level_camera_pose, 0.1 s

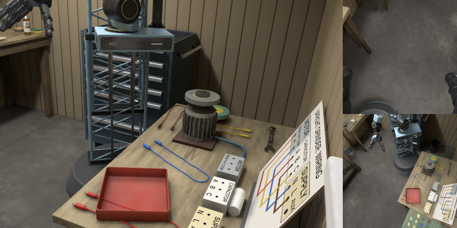R -514 229 1204, -13 79 -60, -98 -2 19, 152, tips 0 -93 176, 30 117 164, 0 90 178, -30 116 164. Base. Camera 575, 3 40 91, 100 -7 0
R371557551487579440402498519152t500500500i500500500m500500500r500500500 B500500500

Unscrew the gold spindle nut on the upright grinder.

R373557550488580441402499518152i500505495r500505495
